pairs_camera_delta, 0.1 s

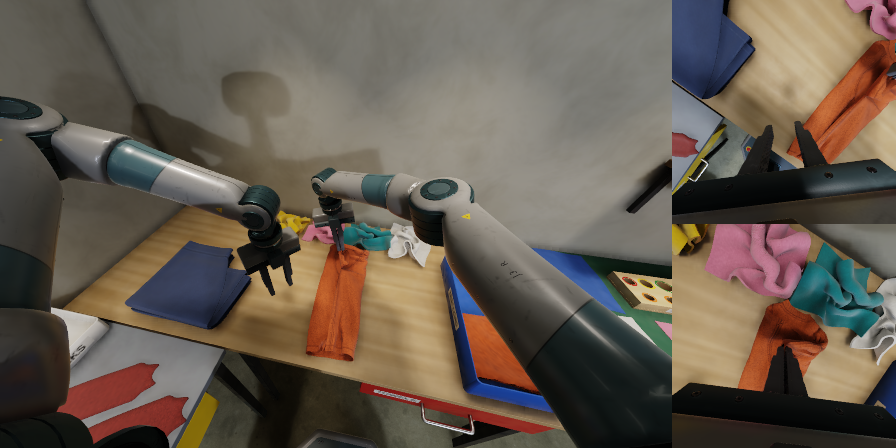R 16 80 805, 17 77 62, 98 -16 -7, 2. L -150 164 603, 0 75 66, 82 -38 44, 40. Base. Camera 676, 0 -76 -65

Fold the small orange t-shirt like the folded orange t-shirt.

R: position x=-16 y=+9 z=+21 rotation rx=-0.4 ry=+0.0 rz=-3.0 grip=-1 | L: position x=+0 y=+0 z=+0 | base forward=+0 left=+0 turn_left=+0.0
